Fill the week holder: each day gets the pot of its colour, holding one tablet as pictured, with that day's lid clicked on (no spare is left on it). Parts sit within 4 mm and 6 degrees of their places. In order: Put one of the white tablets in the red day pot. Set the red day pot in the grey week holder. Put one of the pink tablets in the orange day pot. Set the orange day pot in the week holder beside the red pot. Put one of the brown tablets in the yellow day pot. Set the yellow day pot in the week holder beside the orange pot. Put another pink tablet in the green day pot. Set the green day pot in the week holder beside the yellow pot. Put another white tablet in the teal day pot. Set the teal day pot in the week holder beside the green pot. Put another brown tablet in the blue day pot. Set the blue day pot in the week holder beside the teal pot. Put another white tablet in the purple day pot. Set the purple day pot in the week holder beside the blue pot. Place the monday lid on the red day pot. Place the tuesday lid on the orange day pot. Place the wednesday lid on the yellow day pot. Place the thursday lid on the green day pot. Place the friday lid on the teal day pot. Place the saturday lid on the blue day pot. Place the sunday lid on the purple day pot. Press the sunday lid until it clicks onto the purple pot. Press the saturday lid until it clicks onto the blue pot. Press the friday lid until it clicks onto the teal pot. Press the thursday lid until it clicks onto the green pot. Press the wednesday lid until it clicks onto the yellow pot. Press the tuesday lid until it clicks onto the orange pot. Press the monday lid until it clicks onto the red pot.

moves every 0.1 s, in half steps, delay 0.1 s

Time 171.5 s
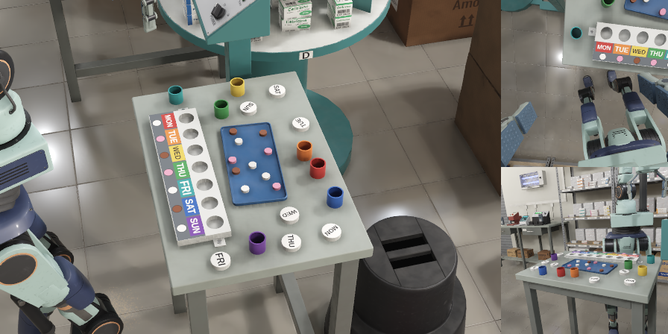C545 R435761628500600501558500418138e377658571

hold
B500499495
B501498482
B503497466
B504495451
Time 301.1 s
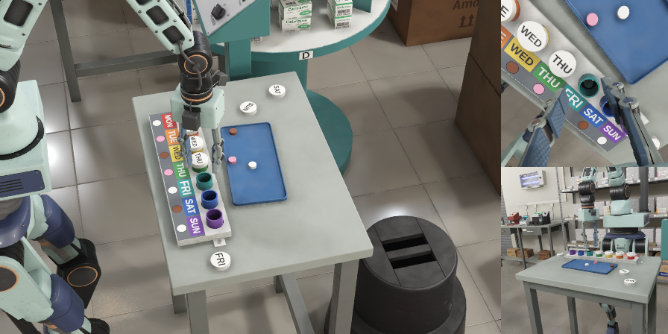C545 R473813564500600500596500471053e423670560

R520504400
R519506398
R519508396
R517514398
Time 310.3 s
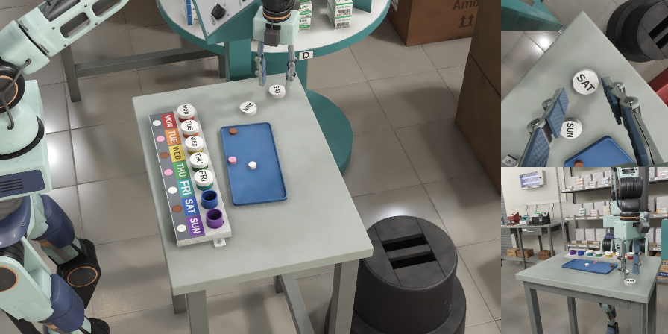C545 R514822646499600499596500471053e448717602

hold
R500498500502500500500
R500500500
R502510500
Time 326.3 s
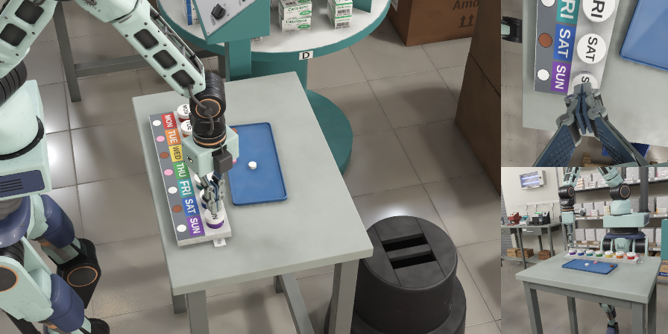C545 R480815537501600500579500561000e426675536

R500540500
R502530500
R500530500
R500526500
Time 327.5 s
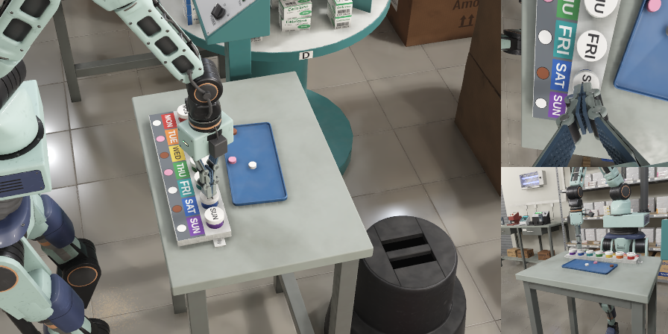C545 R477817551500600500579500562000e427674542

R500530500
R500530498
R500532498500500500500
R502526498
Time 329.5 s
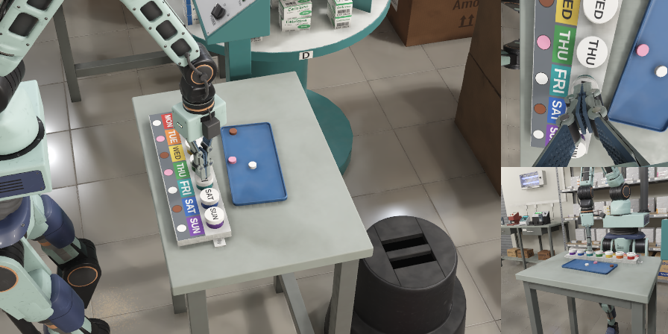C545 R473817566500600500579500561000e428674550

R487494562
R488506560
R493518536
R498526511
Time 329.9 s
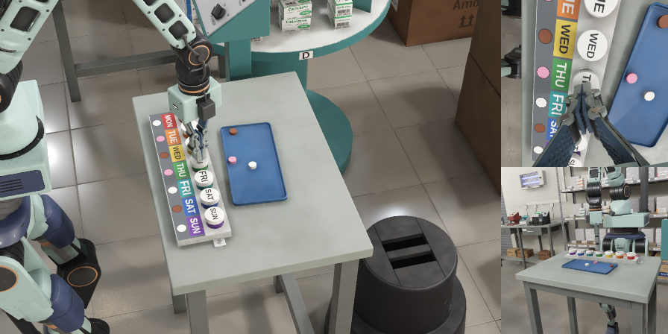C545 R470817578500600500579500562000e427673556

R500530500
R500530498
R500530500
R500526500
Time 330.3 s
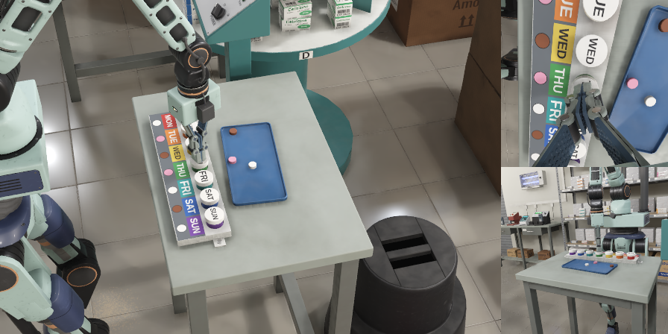C545 R470819579500600500579500561000e430674558

R500506500
R499486504
R493478526500500500500
R488480550
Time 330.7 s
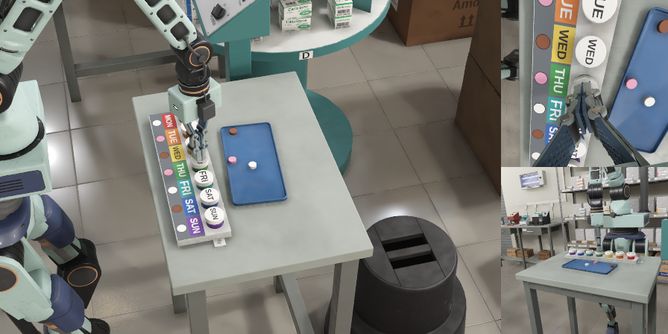C545 R470817579500600500579500561000e428674557

R487494562e494496540
R488504558
R491504537
hold
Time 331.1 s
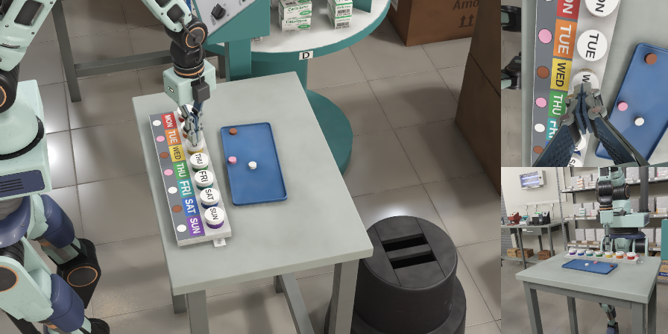C545 R467816592500600500579500561000e426673565

hold
hold
R500514500
R500526498
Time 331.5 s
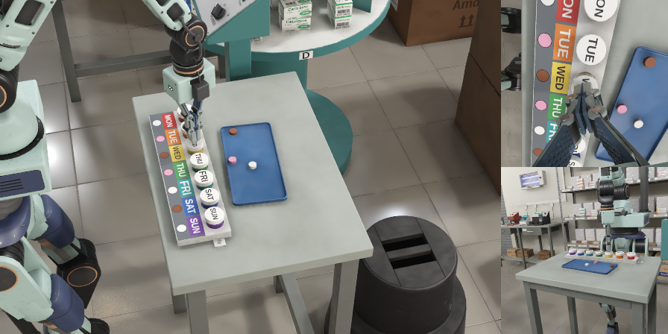C545 R467816592500600500579500561000e426673565

R500532498
R500530500
R500532500
R500526500
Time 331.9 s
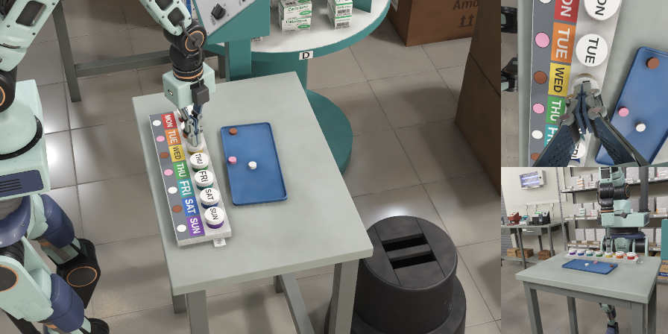C545 R467819592500600500579499561000e429674566

R500506500
R499486504
R493478526
R486480552
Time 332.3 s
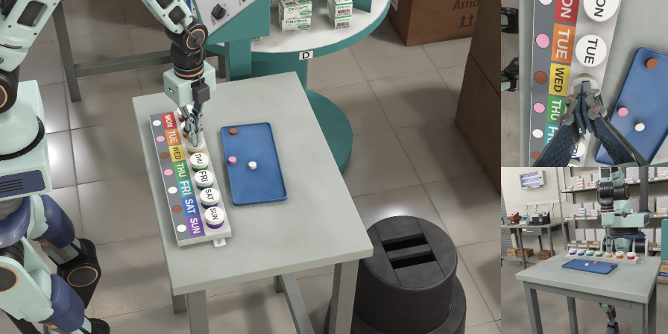C545 R467817593500600500579500561000e428674566

R485494564
R488506562
R491518537
R496526511
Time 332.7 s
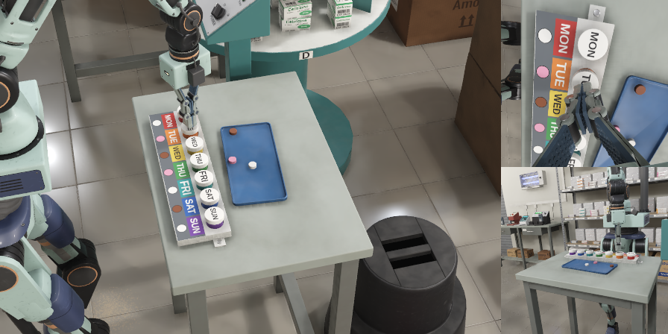C545 R464817605500600500579500562000e426674572

R500530500
R500530498
R500530498500500500500
R502526498
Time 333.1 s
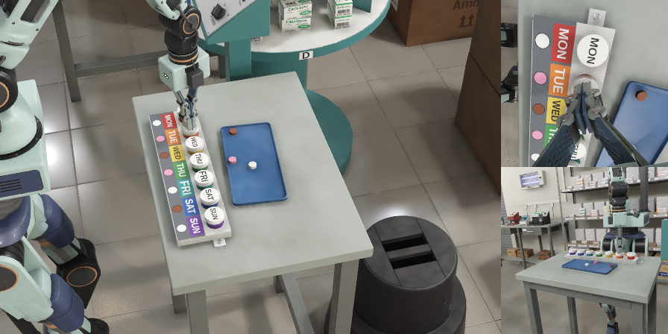C545 R463819606500600500579499561000e428676574

R500506498
R498486502
R495478526
R490480551
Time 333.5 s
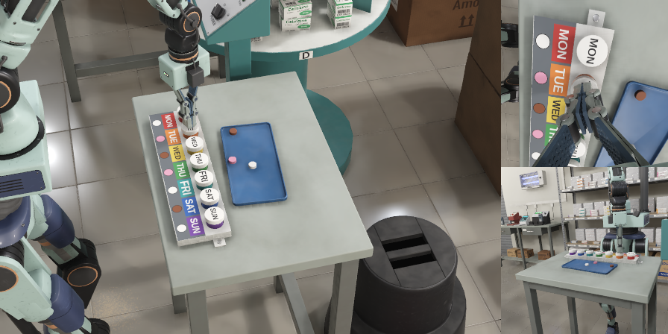C545 R463817607500600500579500561000e427675573

R487494564
R488506562
R492518539
R497526513
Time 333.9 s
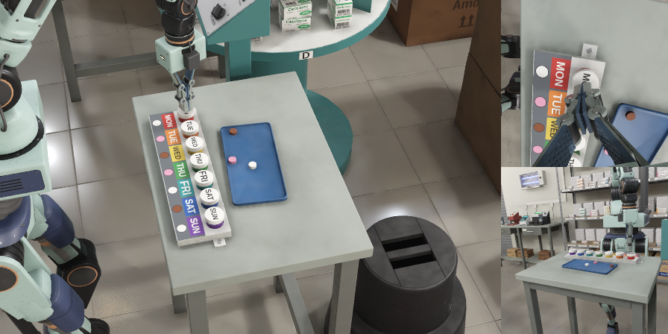C545 R460817619500600500579500562000e426675579

R500530500
R502530498
R502532498
R502528498
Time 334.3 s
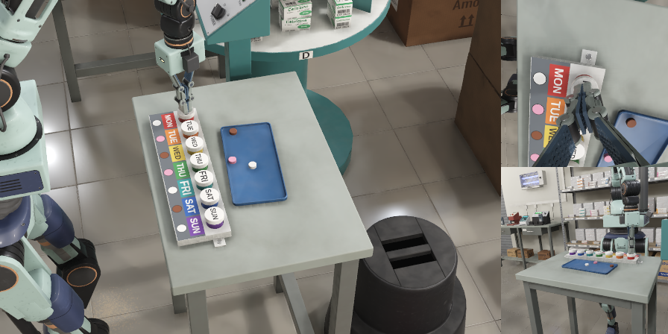C545 R460819620500600501579499561000e428677581

R502508498
R502486498
R502484498
R498488498
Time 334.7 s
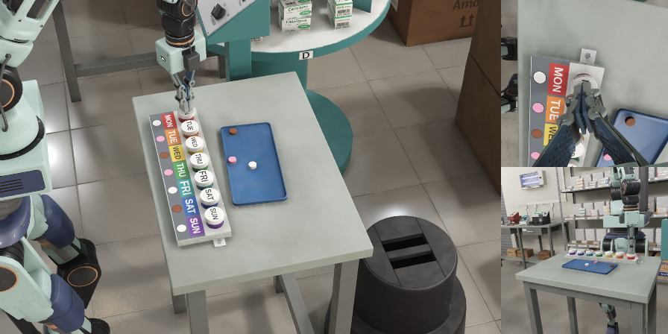C545 R461817620500600500579500561000e427677580

hold
hold
R503476495
R503452487
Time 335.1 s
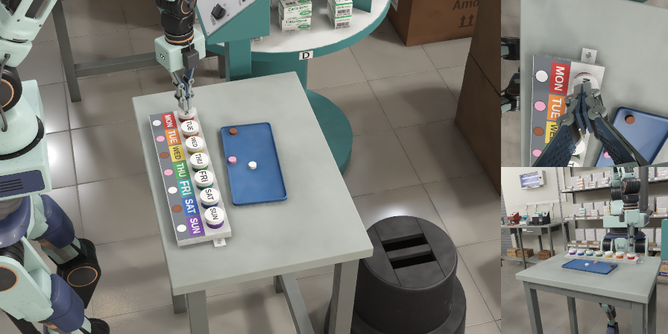C545 R460816619500600500579500561000e426676580

R508430468
R512420450500500500540
R516420439500500500540
R515430436500500500540
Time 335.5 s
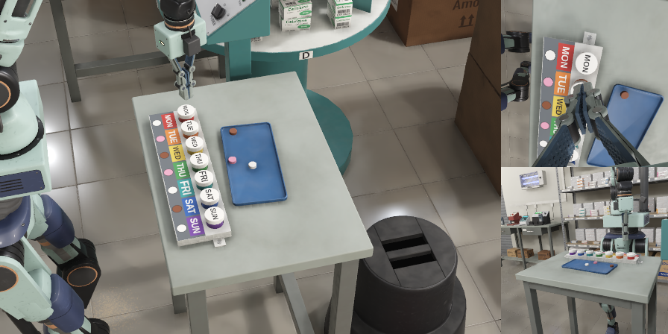C545 R463800612501600500579499561003e418669571

R511460447498500502540
R509486463498500502540
R505500483
hold
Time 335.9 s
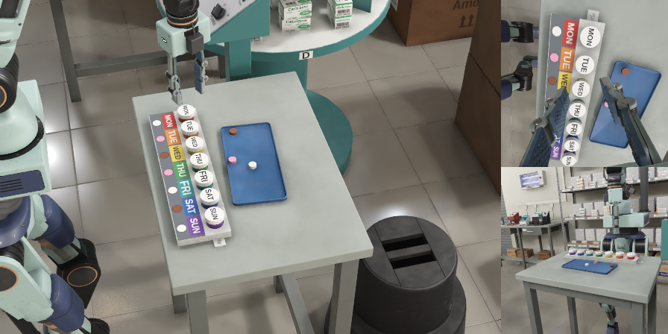C545 R465793602500600500579500562056e411664564

hold
hold
hold
hold
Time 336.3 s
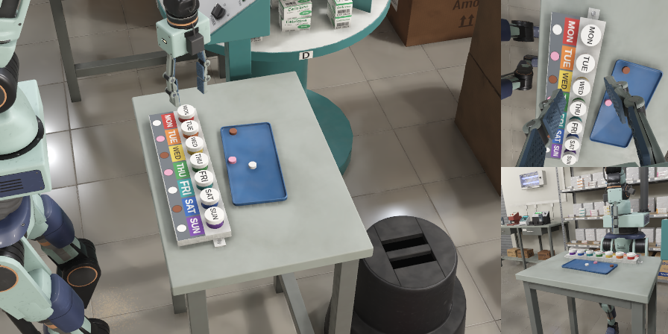C545 R465793601500600500579500562060e411664564

hold
hold
hold
hold
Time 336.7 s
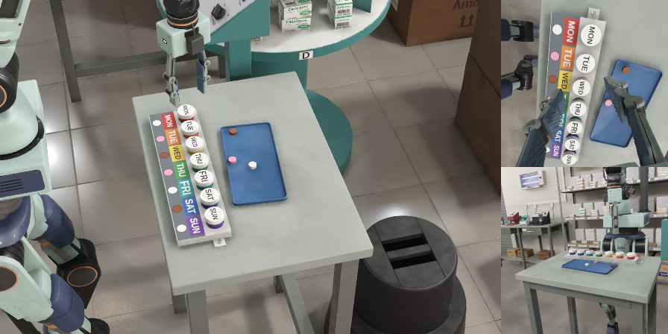C545 R465793601500600500579500562060e411664564

hold
hold
hold
hold
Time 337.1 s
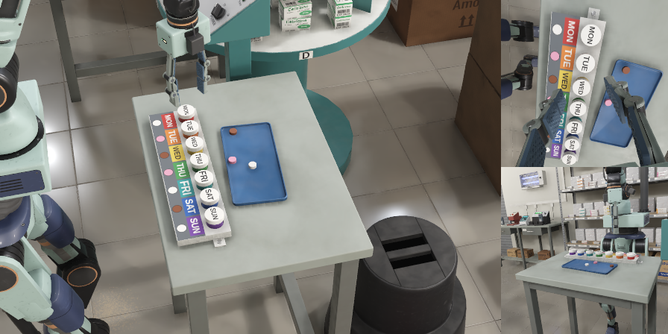C545 R465793601500600500579500562060e411664564

done
